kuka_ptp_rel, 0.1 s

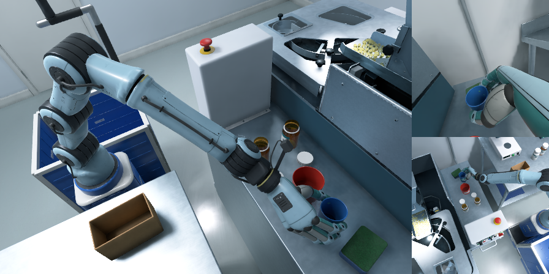R joints -44 28 6 93 64 -16 11, 902 599 82, 26 76 -60, 95 -33 -1, 50, tips 19 21 148, 25 88 149, 5 89 149, -15 84 144, -32 105 130. Camera 1058 294 714, -65 17 -74, 41 90 -15

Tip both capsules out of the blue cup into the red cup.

PTP_REL {A1 0.03, A2 -0.03, A3 -0.46, A4 0.13, A5 1.18, A6 0.15, A7 -1.24}
GRIP(35.4)
